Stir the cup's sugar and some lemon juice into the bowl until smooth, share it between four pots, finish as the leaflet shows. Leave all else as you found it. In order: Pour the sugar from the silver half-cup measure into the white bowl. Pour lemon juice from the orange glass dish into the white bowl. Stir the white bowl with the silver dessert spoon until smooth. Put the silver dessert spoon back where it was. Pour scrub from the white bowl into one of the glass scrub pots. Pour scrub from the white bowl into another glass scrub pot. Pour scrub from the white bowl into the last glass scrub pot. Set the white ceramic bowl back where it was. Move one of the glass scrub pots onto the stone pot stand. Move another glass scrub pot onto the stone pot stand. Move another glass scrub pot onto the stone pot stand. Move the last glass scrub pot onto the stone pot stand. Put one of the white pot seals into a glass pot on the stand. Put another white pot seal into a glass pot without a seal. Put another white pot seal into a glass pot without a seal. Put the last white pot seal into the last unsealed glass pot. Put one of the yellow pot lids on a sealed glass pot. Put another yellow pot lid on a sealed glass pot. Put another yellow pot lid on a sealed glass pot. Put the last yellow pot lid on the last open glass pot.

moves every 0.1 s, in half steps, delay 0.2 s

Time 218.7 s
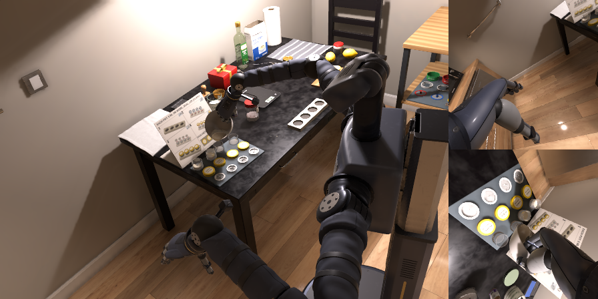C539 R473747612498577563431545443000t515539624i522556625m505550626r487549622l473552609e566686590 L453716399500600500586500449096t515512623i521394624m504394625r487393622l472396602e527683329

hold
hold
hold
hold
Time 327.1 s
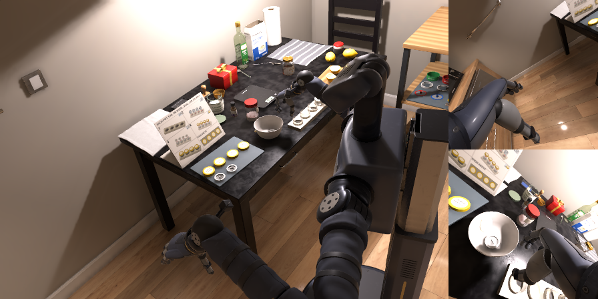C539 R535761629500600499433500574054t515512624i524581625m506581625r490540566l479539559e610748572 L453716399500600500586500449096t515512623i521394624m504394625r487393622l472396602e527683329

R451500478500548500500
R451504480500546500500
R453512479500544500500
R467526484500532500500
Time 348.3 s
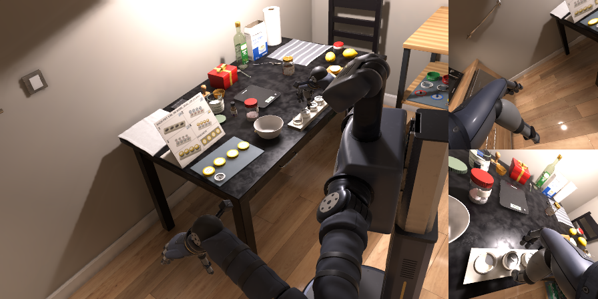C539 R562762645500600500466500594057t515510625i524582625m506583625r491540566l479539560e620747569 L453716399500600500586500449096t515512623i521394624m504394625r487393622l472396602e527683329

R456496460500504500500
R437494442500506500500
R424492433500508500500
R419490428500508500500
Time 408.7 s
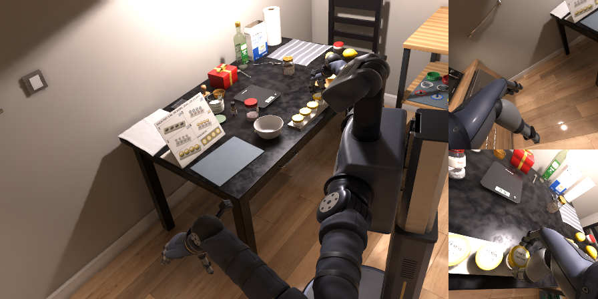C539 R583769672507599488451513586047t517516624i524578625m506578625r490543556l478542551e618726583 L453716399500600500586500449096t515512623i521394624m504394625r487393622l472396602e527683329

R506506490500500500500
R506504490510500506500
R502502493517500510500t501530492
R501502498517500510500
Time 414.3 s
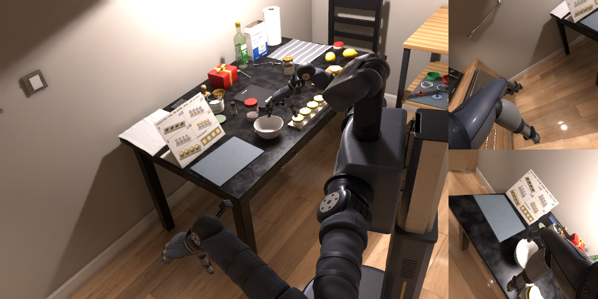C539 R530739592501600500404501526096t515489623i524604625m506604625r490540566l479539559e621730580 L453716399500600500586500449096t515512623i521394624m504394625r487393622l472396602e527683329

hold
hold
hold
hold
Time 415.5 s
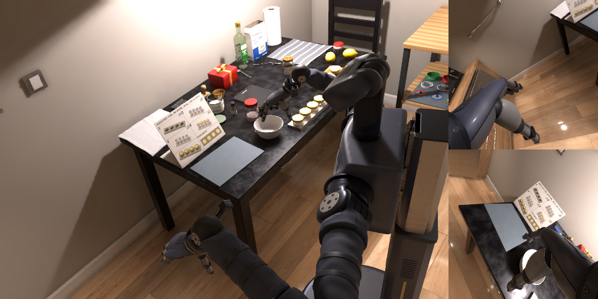C539 R524737585500600500402500519096t515489623i524604625m506604625r490540566l479539559e619726583 L453716399500600500586500449096t515512623i521394624m504394625r487393622l472396602e527683329

hold
hold
hold
hold
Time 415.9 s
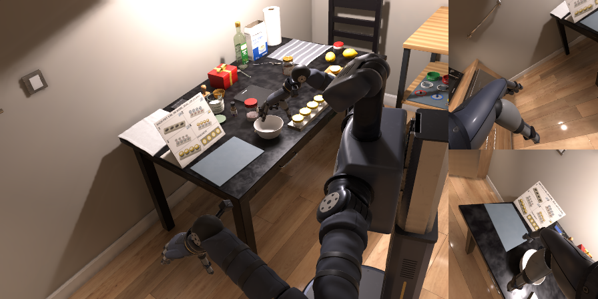C539 R524737585500600500402500519096t515489623i524604625m506604625r490540566l479539559e619726583 L453716399500600500586500449096t515512623i521394624m504394625r487393622l472396602e527683329

done
